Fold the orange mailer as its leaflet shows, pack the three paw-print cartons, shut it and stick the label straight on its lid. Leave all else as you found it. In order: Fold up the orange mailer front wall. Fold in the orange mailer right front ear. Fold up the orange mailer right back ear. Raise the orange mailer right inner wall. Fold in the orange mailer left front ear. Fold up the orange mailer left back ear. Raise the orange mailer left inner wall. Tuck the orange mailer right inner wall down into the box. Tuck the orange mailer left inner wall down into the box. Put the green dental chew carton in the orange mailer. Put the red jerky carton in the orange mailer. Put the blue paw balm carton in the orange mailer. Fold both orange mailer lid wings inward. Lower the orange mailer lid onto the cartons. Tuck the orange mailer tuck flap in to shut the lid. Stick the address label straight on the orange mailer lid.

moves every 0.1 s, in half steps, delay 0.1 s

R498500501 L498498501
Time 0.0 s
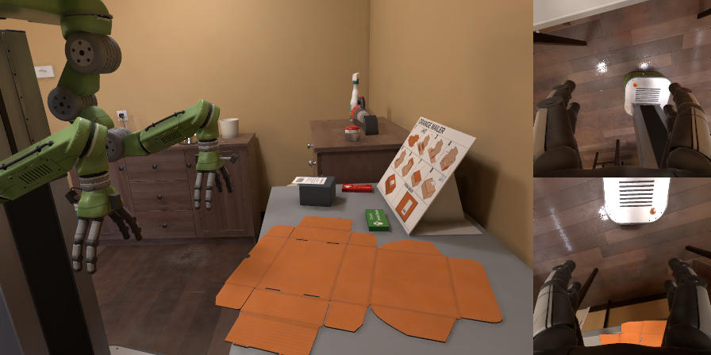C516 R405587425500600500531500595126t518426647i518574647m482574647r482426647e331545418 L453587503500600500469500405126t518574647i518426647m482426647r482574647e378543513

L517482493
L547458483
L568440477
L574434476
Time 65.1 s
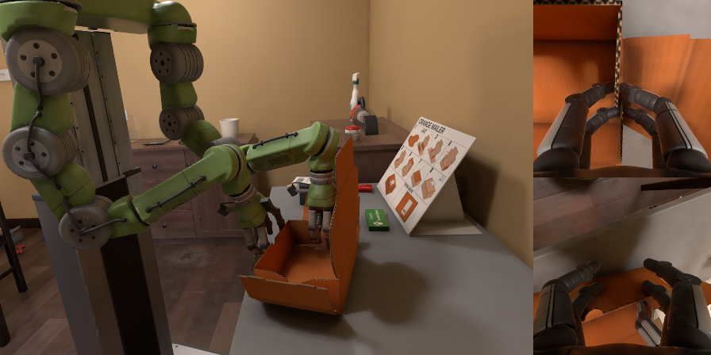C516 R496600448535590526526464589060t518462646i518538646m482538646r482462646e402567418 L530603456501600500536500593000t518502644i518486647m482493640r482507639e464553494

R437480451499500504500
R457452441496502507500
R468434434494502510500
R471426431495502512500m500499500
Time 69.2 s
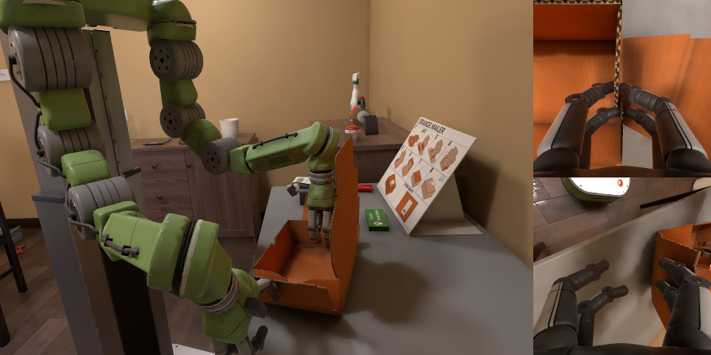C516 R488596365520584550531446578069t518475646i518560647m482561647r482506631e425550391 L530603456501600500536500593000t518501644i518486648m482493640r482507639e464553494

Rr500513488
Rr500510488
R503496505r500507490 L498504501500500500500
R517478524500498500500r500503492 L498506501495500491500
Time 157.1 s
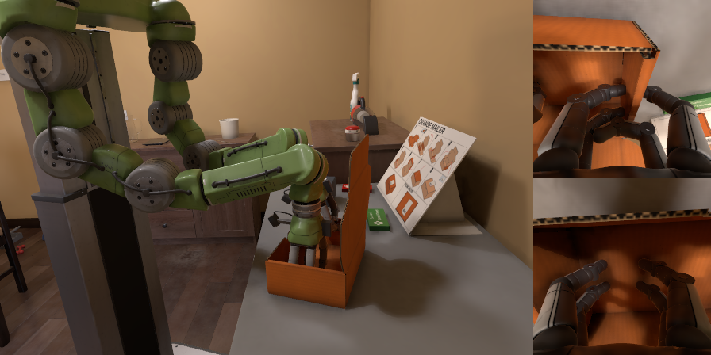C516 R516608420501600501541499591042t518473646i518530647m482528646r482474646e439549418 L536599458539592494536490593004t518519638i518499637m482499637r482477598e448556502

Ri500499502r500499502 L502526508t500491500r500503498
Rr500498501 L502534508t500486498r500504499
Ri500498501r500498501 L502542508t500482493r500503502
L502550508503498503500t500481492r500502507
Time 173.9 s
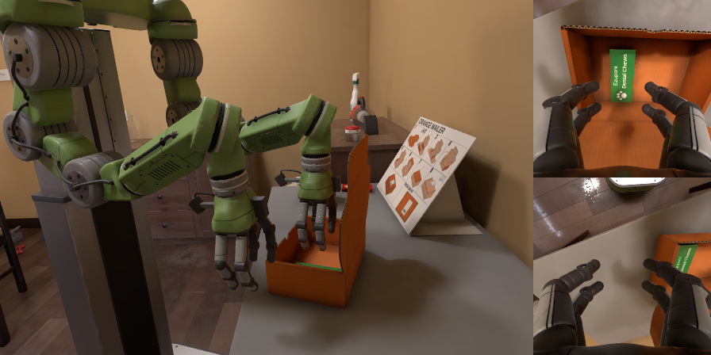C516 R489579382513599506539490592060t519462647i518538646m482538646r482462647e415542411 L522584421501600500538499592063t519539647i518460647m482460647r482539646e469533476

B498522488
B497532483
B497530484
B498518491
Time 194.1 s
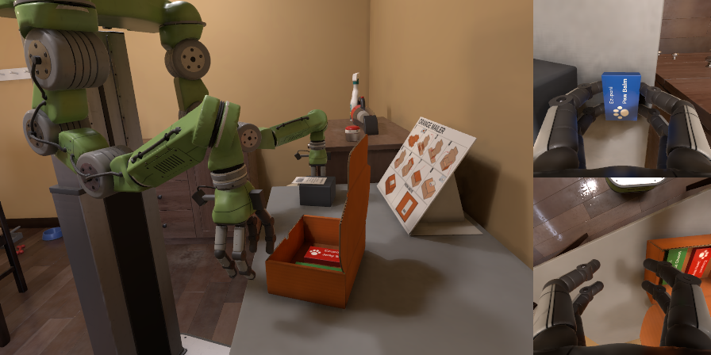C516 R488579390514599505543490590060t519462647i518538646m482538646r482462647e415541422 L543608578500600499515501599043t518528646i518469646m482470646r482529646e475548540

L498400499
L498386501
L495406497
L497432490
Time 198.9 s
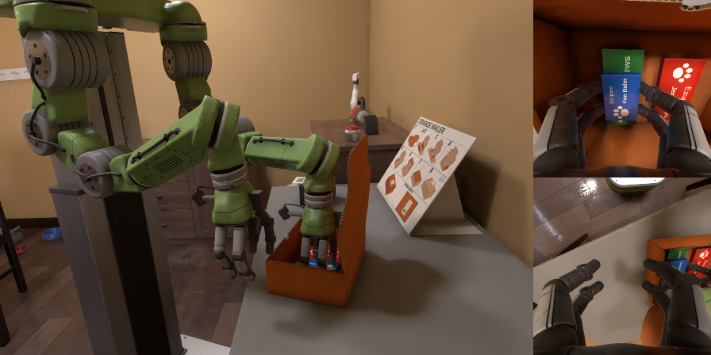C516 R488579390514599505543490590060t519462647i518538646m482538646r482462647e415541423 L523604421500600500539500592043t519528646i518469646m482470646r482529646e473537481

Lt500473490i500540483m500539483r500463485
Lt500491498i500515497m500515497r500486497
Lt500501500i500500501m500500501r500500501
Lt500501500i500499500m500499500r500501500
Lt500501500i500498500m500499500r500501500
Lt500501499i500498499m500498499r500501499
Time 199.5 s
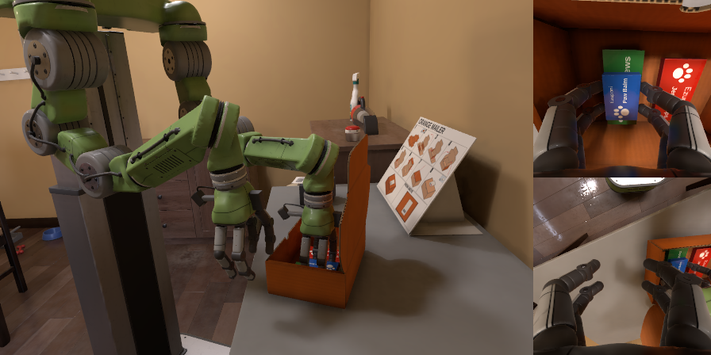C516 R488579390514599505543490590060t519462647i518538646m482538646r482462647e415541423 L523604421500600500539500592048t519531646i518466647m482468647r482532647e473537481

Lt500505500i500495500m500495500r500504500
Lt500506500i500496500m500495500r500505500
Li500498500m500497500
hold
hold
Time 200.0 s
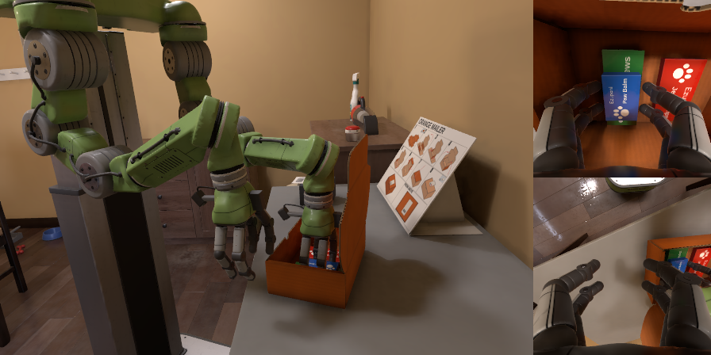C516 R488579390514599505543490590060t519462647i518538646m482538646r482462647e415541423 L523604421500600500539500592058t519537646i518463647m482463646r482536646e473537481

hold
L501494502
L501474502
L498448501
L498412501
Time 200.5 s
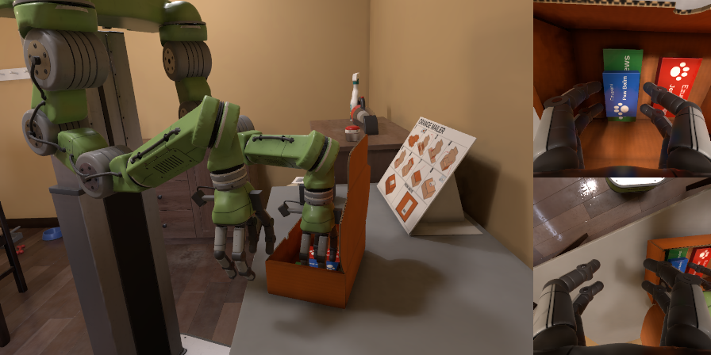C516 R488579390514599505543490590060t519462647i518538646m482538646r482462647e415541423 L523600421500600500539500592058t519537646i518463647m482463646r482537646e473536481

L497392503
L499420502
L499468502
hold
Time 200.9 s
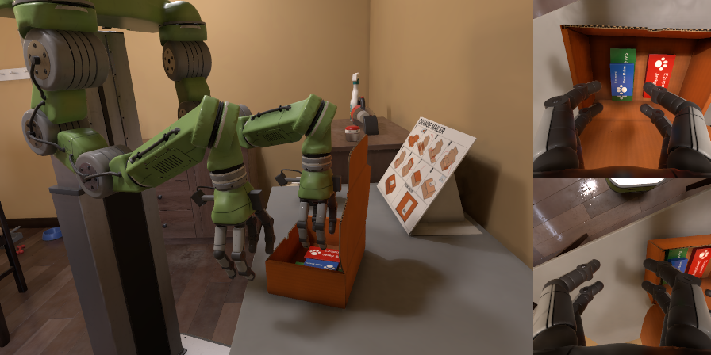C516 R487579390514599505543490590060t519462647i518538646m482538646r482462647e415541423 L522584421500600500539500592058t519537646i518463647m482463646r482537646e473529481

hold
hold
hold
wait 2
R520492490497472495500t500503500i500497500m500497500r500503500 L500494560496526493500t500498500i500503500m500503500r500497500
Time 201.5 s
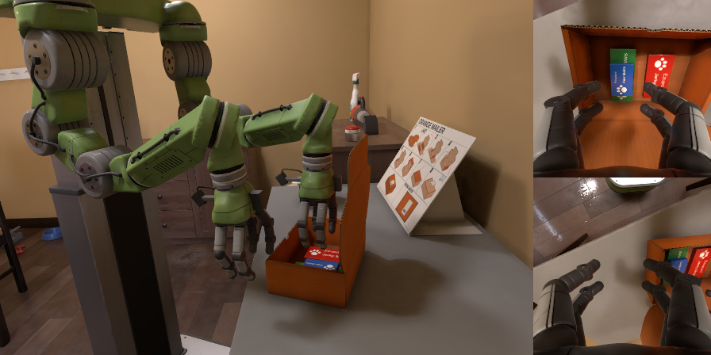C516 R488579390514599505543490590060t519462647i518538646m482538646r482462647e415541423 L523584421500600500539500592058t519537646i518463647m482463646r482537646e473528480

R542484478493446489500t500509500i500492500m500492500r500509500 L501488618490552486500t500492500i500508500m500508500r500492500
R551480474492434486500t500512500i500488500m500488500r500512500 L510484646488566485500t500488500i500512500m500512500r500488500
R551478476494434485500t500512500i500488500m500488500r500512500 L523480641488566487500t500488500i500512500m500512500r500488500
R552480471496432485500t500504499i500495499m500495499r500506499 L545478629487566489500t500496500i500507499m500506499r500494499
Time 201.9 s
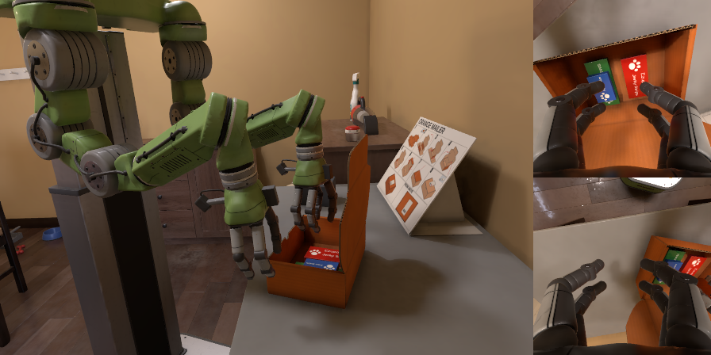C516 R495577386518598507513491599046t519470647i518531646m482531647r482469647e420539419 L524582439507599493564501577044t519530646i518469647m482469647r482530647e465536497

R553482467498432484500t500516495i500479494m500479494r500522493 L563474618485566490500t500485495i500523492m500522492r500478492
R553484467500432484500t500503500i500497500m500497500r500503500 L577472616485566492500t500498500i500502500m500502500r500498500
R552482469502434483500t500508498i500490498m500489498r500511497 L585470614486566493500t500491497i500513496m500513496r500487496
R552480469504434482500t500495502i500506503m500506503r500492503 L584468597482566496500t500505503i500491504m500492504r500508504
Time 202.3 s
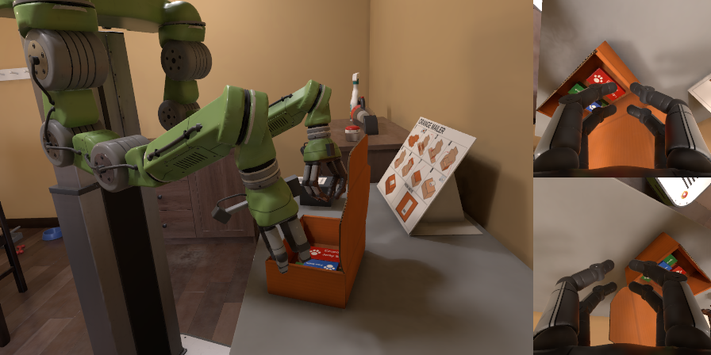C516 R506573380522596516464493593017t519483644i518516644m482516644r482486644e430534411 L536577465507597478592502538014t519517644i518487643m482486643r482514643e465540509

R550480470504434484500 L582468573482566496500
R545482473505440486500i500506502 L587470530485558498500
R541484476505448488500 L595474491485550500500e620436493
R534488479506458490500 L586478473488542501500i500499500e612428484
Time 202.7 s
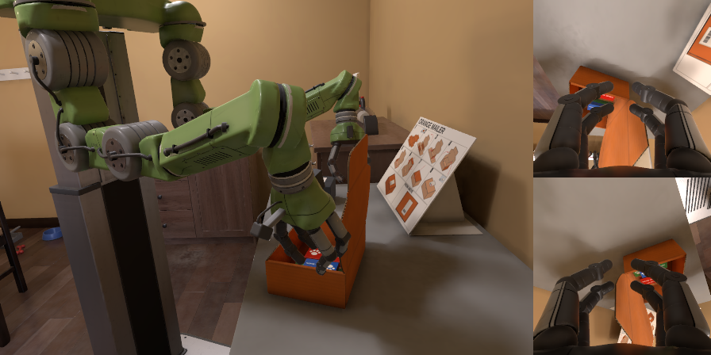C516 R518569374521593531422496563027t519479646i518521646m482521647r482479646e445523398 L556570479493593464599503488027t519521647i518478647m482479647r482521647e490529513

R517490487502476493500 L549484481494524500500e565452489
R501496498 L512494492e519486495
R493496504499500498500 Le499504498
L492496502
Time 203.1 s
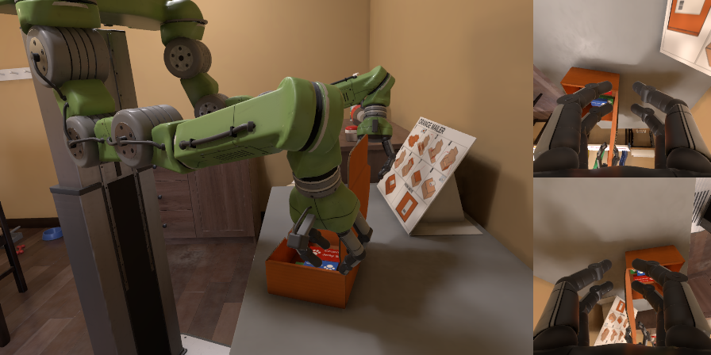C516 R522568372519591536414497550028t519479646i518522646m482521647r482478647e447520396 L566568475486591461596503473028t519522647i518478647m482478647r482521647e498523512

hold
hold
R502500499
hold
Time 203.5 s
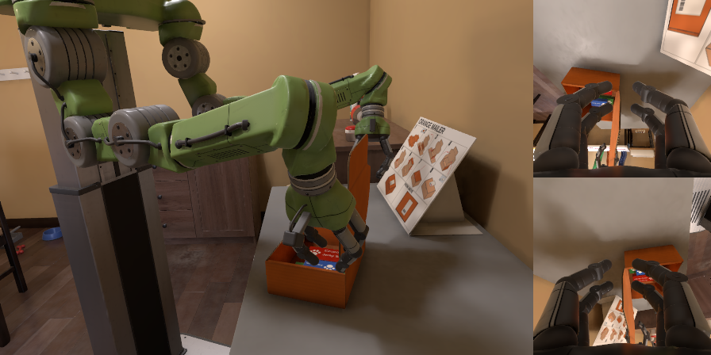C516 R521568372519591536414498551028t519479646i518522646m482521647r482478647e448520395 L565567475487591461596502473028t519522647i518478647m482478647r482521647e498523512

hold
hold
hold
hold
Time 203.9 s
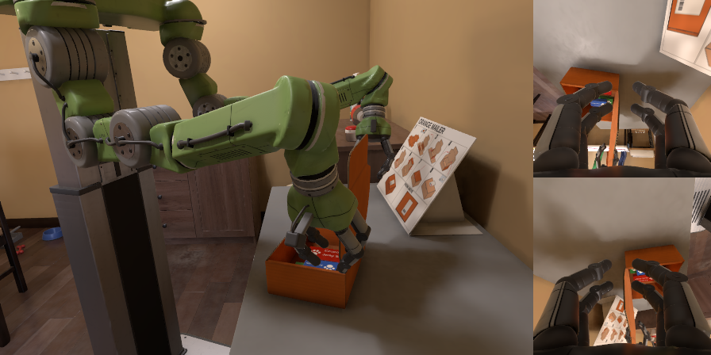C516 R521568372519591536414498551028t519479646i518522646m482521647r482478647e448520395 L565568475487591461596502474028t519522647i518478647m482478647r482521647e498523511

L496498501
R499498502
hold
hold
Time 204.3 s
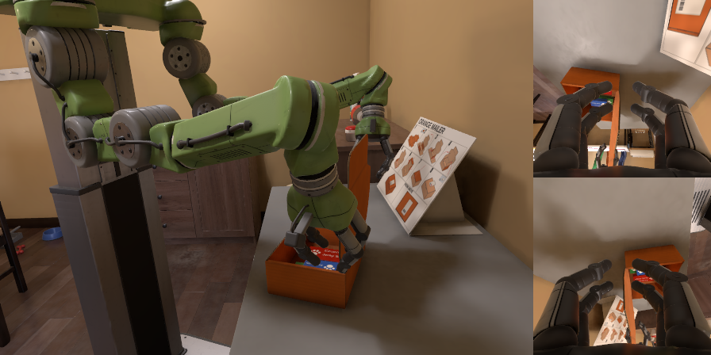C516 R521568372519591536414498551028t519479646i518522646m482521647r482478647e448520395 L565567475487591461596502474028t519522647i518478647m482478647r482521647e498523512

hold
R508498529499498498500t500503500i500496500m500496500r500504500 L488498472499504498500t500495500i500504500m500504500r500496500
R517498555t500504500i500495500m500495500r500505500 L479498444499508496500t500494500i500506500m500505500r500495500
R519498563499498498500t500504500m500495500r500505500 L474500434m500505500r500495500
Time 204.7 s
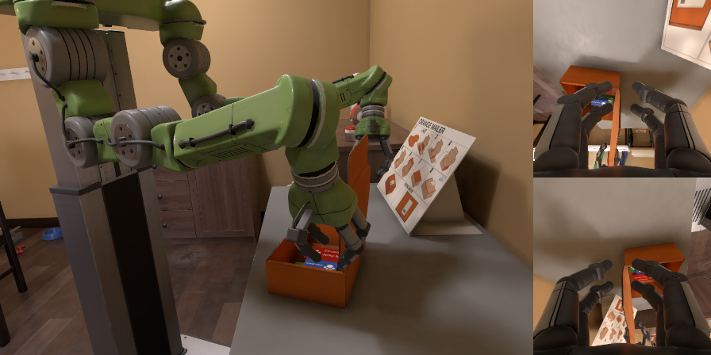C516 R523568378519591536413498550023t519481646i518519646m482519647r482481647e448521398 L563567470487591461596501471021t519518647i518481647m482481647r482519647e497524509

R519498557499500498500i500498500m500499500r500502500 L474500443t500496499i500505499m500505499r500495499
R517498549501508504500t500507498i500489496m500488496r500511496 L476498450501492504500t500490496i500514495m500514495r500486495
R513500542505520509500t500501500i500498500m500498500r500502500 L479498460502480508500t500499500i500501500m500501500r500499500
R503498528510538514500t500505499i500493498m500492498r500508498 L482498478504462515500t500502501m500498501
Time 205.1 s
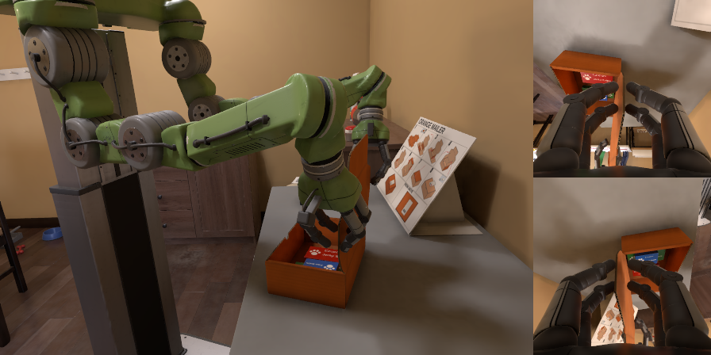C516 R527567387519592536415497553011t519486646i518513645m482512645r482487645e448523402 L559567460487591462597503474005t519511645i518490645m482489645r482510644e494525505

R493498514511552518500t500512495i500485493m500484493r500516493 L484498494506448521500t500505502m500495502
R484498510511560518500t500500501i500503501m500503501r500497501 L482498503506440521500m500497501
R481498513512564515500t500498501i500507503m500505501 L478498504503438520500m500499500
R482498517512566515500t500496502i500511505m500506502r500489505 L474500503503436520500t499500500
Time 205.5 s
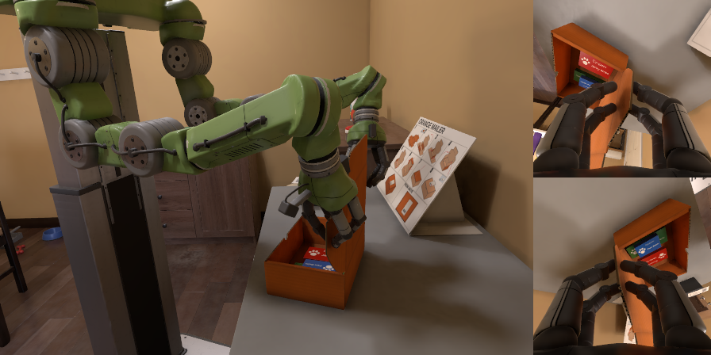C516 R526568391522591535442483580006t519486646i518508643m482512646r482492644e447526405 L556567458489591461598516512016t519517647i518485647m482484647r482515646e491524505

R484500519514564515500i500505502m500504501r500495502 L475500499501436520500m500502500
R489500520514562515500t500502500 L478500496501436520500t500497499m500504499
R491502521517562516500m500499500 L480500493499438521500t500495498
R494500522519562516500t500505499r500501500 L481500491500438523500t500494498m500505499
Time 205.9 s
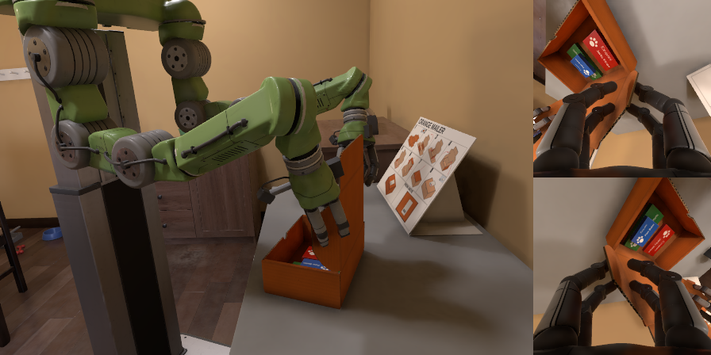C516 R523567394528591531492470595019t519481648i518515647m482518647r482484647e440534409 L551567458496591458576530558018t518519648i518485647m482482647r482515646e482526507

R496500524519562516500t499506498m500497500 L482500488499438525500t500494498m500505499
R500500523519564518500t499506498 L484500486499436525500i500504499m500506498r500496499
R502500522521566517500t500507498 L486500485499434525500t500492497i500509497m500510496r500491497
R503500520521564515500t500506498m500499499e497508505 L488500485497436526500t500491496i500512495m500512495r500488495e487508499
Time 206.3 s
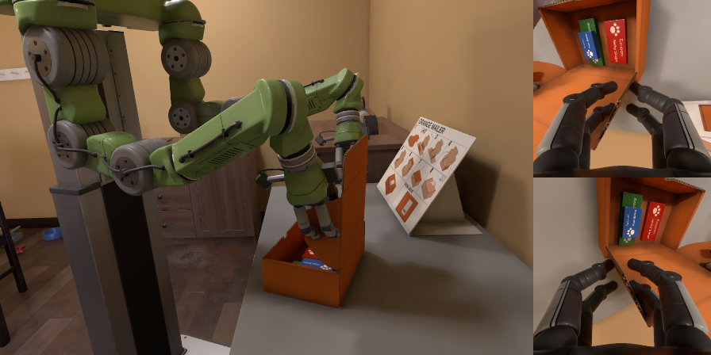C516 R523567398531590530533460586017t518483648i518515647m482516647r482485647e438537411 L549567455500590457542540582014t518517647i518487646m482485647r482513646e478525508

R503500518518556514500t501506498m500498499e494508510 L491498488498444523500t500493497i500507497m500509497r500493497e493514498
R501498510511536510500t501505498e499502504 L492498494498466515500t500495499i500502500m500506499r500498500e498514499
R499498504505516505500e502498501 L495498497500484506500t501497499i500498501m500503499r500503501e501510498
Rm500496498 Lt501498500i500497502m500502500r500503502
